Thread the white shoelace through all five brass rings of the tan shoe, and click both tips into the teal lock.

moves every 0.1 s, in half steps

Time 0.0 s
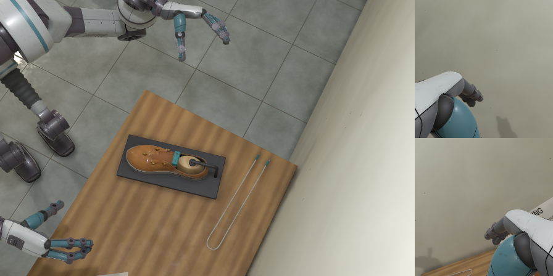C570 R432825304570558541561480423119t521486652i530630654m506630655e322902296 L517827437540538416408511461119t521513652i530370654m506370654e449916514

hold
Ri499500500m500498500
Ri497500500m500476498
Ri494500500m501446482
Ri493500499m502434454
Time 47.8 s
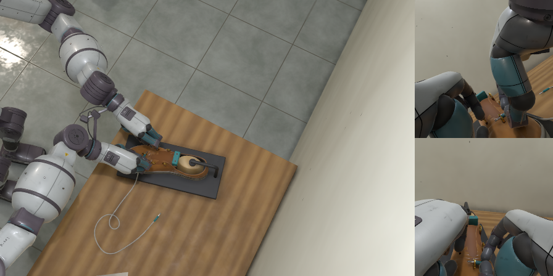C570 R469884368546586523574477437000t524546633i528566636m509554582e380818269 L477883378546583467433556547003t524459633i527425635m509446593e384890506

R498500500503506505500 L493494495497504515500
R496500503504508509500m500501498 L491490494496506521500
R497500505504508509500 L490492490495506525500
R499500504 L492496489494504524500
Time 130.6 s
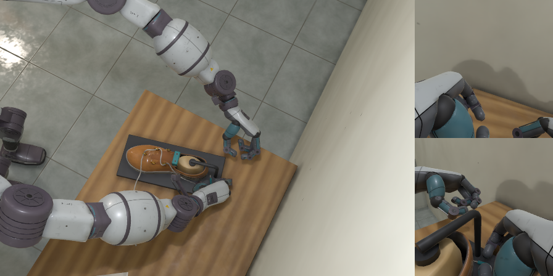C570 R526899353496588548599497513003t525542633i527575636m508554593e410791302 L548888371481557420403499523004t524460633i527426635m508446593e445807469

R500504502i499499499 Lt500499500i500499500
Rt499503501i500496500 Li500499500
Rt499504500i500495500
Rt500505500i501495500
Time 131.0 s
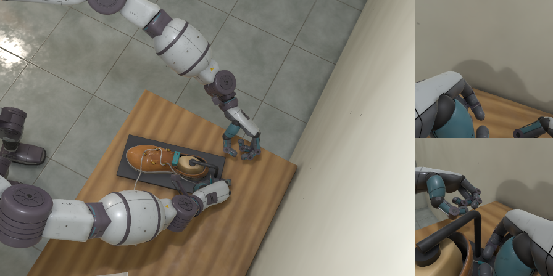C570 R526899353496588548599497513000t524543634i527571636m508554593e410791302 L548888371481557420403499523003t524459633i527425635m508445593e445807469

Ri501495500
Rt500504500i501495500
Rt499504500i500495500
Rt499505499i500495499
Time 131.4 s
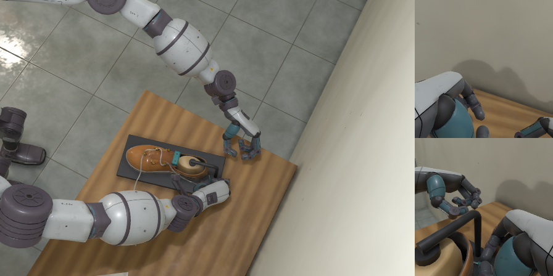C570 R526899353496588548599497513000t525546634i528566636m508554593e410791302 L548888371481557420403499523003t524459633i527425635m508445593e445807469

Rt499500499i500499499
Rt500504497i501496497m500500499
Rt500507496i501493496m500499496
R500504502t501509496i502492495
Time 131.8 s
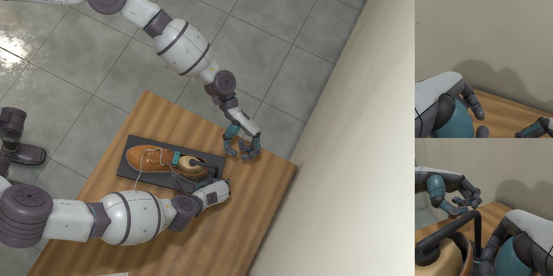C570 R526899354496588548599497513000t525545633i528566636m509554590e410791302 L548888371481557420403499523003t524459633i527425635m508445593e445807469

Rm500500496
R500502502t501510496i502491495m500500496
R500498500m500500496
R501494496t500509496m500500496
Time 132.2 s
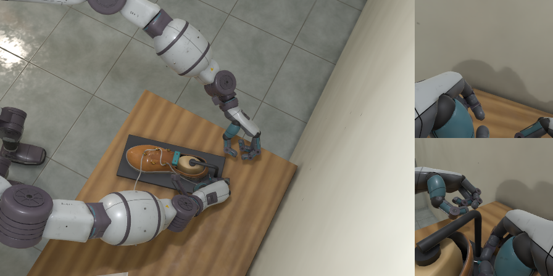C570 R526899354496588548599497513000t525546633i529566636m509554585e410791302 L548888371481557420403499523003t524459633i527425635m508445593e445807469

R500488492t500506497i501493496m500500496
R498478488t500504498i500496497m500500496
R495466487m500500496
R493458485m500501497
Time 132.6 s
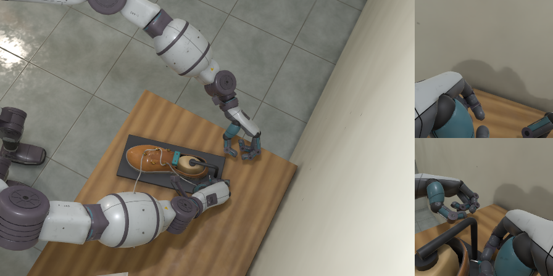C570 R526894351497588548599496513000t525546633i528566636m509554580e409788300 L548888371481557420403499523003t524459633i527425635m508445593e445807469

R491452484
R489458484
R493466487i501495497m500501500
R495482495
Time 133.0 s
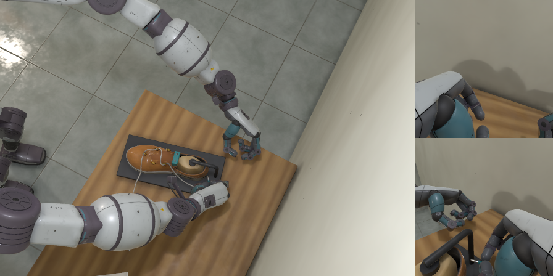C570 R524886348497588548599496513000t525546633i528566636m509555579e407780297 L548888371481557420403499523003t524459633i527425635m508445593e445807469

hold
R500500500
hold
hold
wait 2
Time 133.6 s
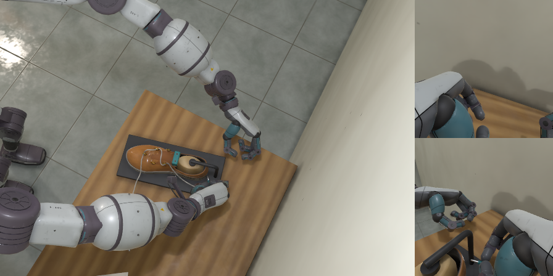C570 R524886348496588548599497513000t525546633i528566636m509556579e407780297 L548888371481557420403499523003t524459633i527425635m508445593e445807469

R496490499 L495492505
R489478496 L490480510
R480458494 L479462518
R472446493 L470450524
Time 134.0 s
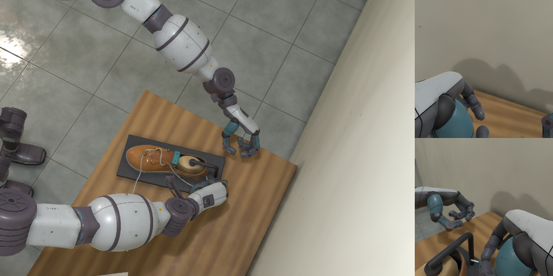C570 R522882347497588548599497513000t525546633i528566636m509556579e405775295 L546884372481557420403499522003t524459633i527425635m508445593e445803474

R469440496495494495500 L465442529
R466446503489488488500 L463442530
R467460509483478475500 L461450528499500496500
R467470517475470464500 L456464523500498492500
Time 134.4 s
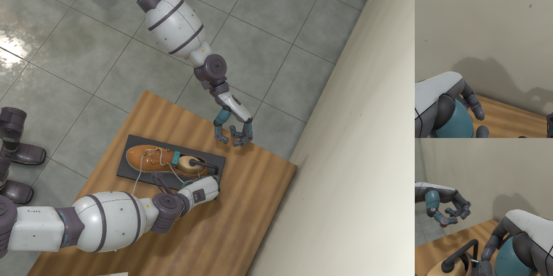C570 R516871347501591542597489521000t525546633i528566636m509556579e398766289 L539873378482558420402500522003t524459633i527425635m508445593e443792489

R467478521469464457500 L447480519502494487500
R466478525466462454500 L441486512502494481500
R464484525466462454500 L437496512504492477500
R464482525468462453500t501505498i501494497 L437498512503492475500
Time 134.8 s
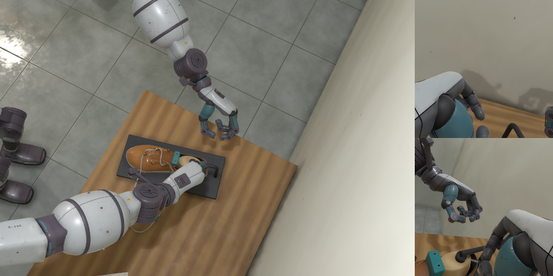C570 R510867351523595523581468550000t525546633i528566636m509556579e390768279 L528870381493561421402512517003t524459633i527425635m508445593e438798508

R466484523468462453500t501506497i501493496 L437500512502490477500
R465486521468462453500t501507497i501492496 L437502512501490475500
R465486521466460454500t501508496i502492495 L439502512501490475500
R463488522466460454500t501509496i502491495 L439502512501490475500e446598547
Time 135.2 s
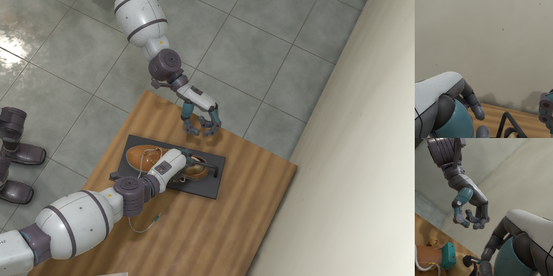C570 R504864355548587511552461576000t525546633i528566636m509556579e382776269 L516870384509563423404528511003t524459633i527425635m508445593e427820523

R465486521466460454500i502491494 L439502510501490475500e451586538
R465488519468462453500m500500499 L436504509501490475500e451582530
R467490519468462453500 L437506510501490475500e450576526
R467490517468462453500 L436504509501490475500e453566521
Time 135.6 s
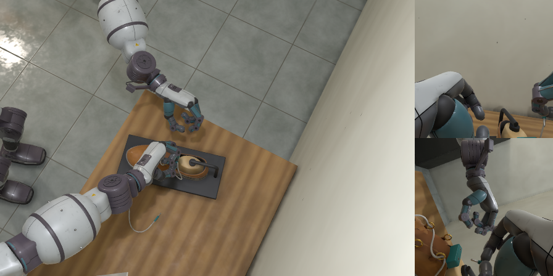C570 R498860360572569509517470594000t525546633i528566636m509556578e374787262 L504870386526562426410543505003t524459633i527425635m508445593e418834530

R469492516467462456500 L438508508501490475500e458562516
R474496515469464459500 L442510505502490477500e462556512
R489504514477472468500 L457510498500492482500
R500516510486482478500 L472514491500496488500
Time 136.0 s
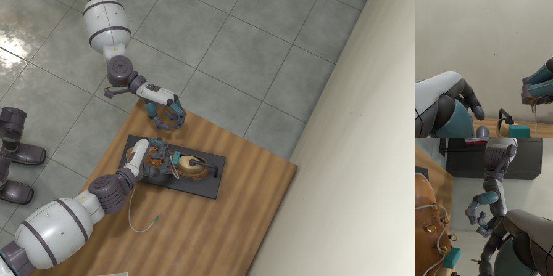C570 R493858363586549516488489599000t525546633i528566636m509556578e368802258 L494870388540558429418557500003t524459633i527425635m508445593e410844533

R514528507494490489500 L491520484499498494500
R520532506 L502522481
R519528504i501492495 L505516483500500500500
R513518504t500507497i501492496 L502512487
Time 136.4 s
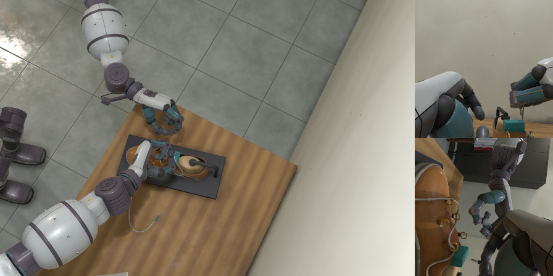C570 R497863364587545518483493598000t524546633i528566636m509556578e369811260 L493874384542557430419559499003t524459633i527425635m508445593e410849530

Rt500504498i501495498 L501506496
Ri501495497
Rt500505498
hold
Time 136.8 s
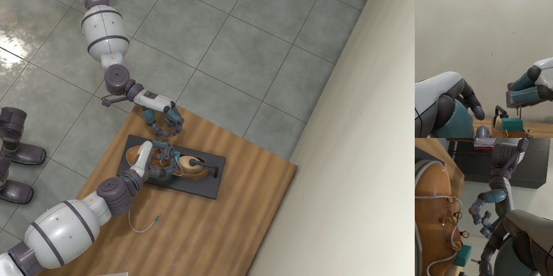C570 R497864365587545518483493598000t524546634i528566636m509556578e369812260 L493874384542557430419559499003t524459633i527425635m508445593e410849529

hold
hold
hold
R500504500499500494500
R500506500498500490500
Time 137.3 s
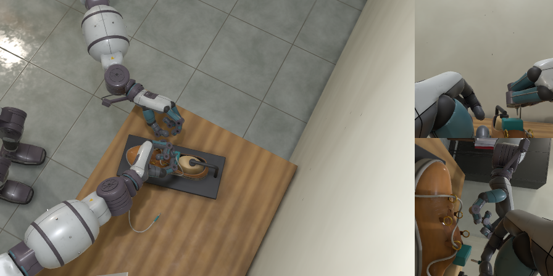C570 R497864365588543518483494598000t524546634i528566636m509556578e369813260 L493874384542557430419559499003t524459633i527425635m508445593e410849529

R498510500498498490500
R500506498498498490500
R500512498
R500510500
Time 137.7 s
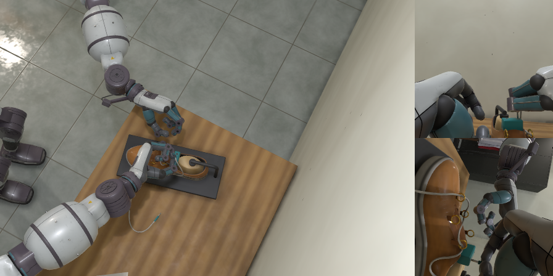C570 R497866364590539519482496598000t524546634i528566636m509556578e367818260 L493874384542557430419559499003t524459633i527425635m508445593e410849529

R500508502
R500508500
R500510500
R500510500i501494497m500500501
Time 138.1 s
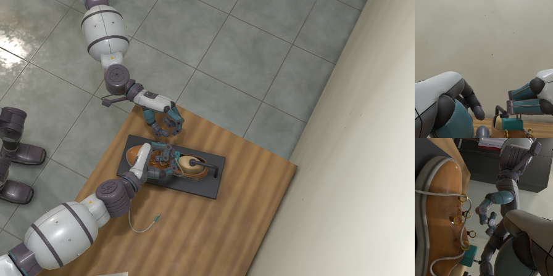C570 R497867365590538519482496598000t523546634i528566636m509556578e367820261 L493874384542557430419559499003t524459633i527425635m508445593e410849529

Rt501506497i501493496
Rt502507497
Rt502508496i502492495
Rt502509496i502491495
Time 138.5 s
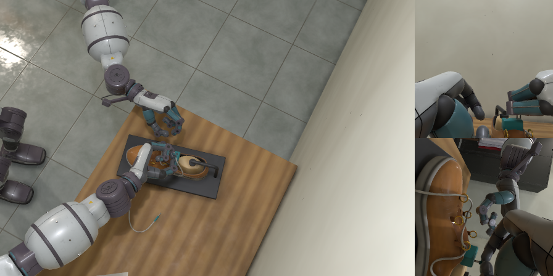C570 R497867365590538519482496598000t523547633i528566636m509556579e367820261 L493874384542557430419559499003t524459633i527425635m508445593e410849529

Rt502510495i502490494
Rt503514493i503485491
Rt504519489i504481487
hold
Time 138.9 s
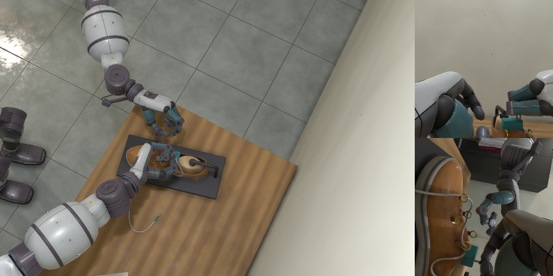C570 R497867365590538519482496598000t523547633i527566637m509556579e367820261 L493874384542557430419559499003t524459633i527425635m508445593e410849529

R500506500
R500508500
R498510500
R500512500
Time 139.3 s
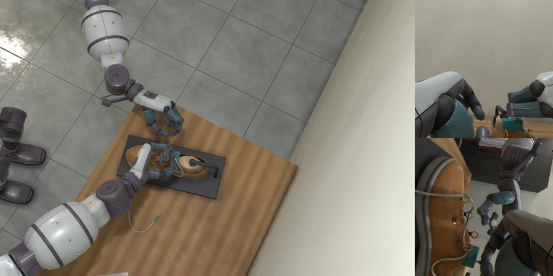C570 R497868365590538518482496598000t523547633i528566636m509556579e367821261 L493874384542557430419559499003t524459633i527425635m508445593e410849529

R500508500
hold
R500508500
hold
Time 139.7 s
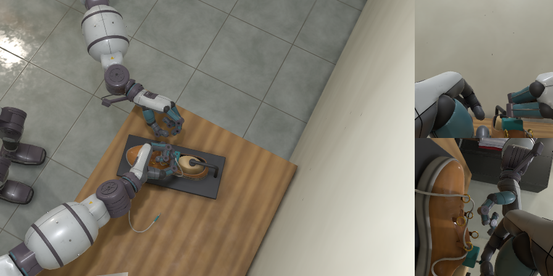C570 R497868365590538518482496598000t523547633i528566636m509556579e367821261 L493874384542557430419559499003t524459633i527425635m508445593e410849529

hold
R500510500t505520488i505480486m500500499
hold
R500514500
R500516500
R500516500
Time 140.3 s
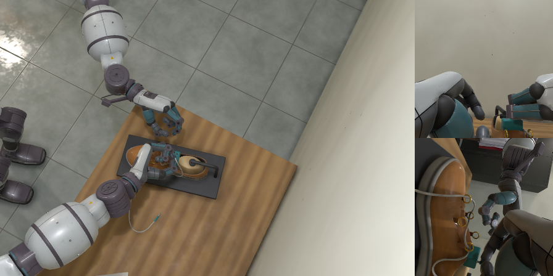C570 R497869365591538518482496598000t522547633i528566636m509556578e367822261 L493874384542557430419559499003t524459633i527425635m508445593e410849529

R500516500
R500518500
hold
hold
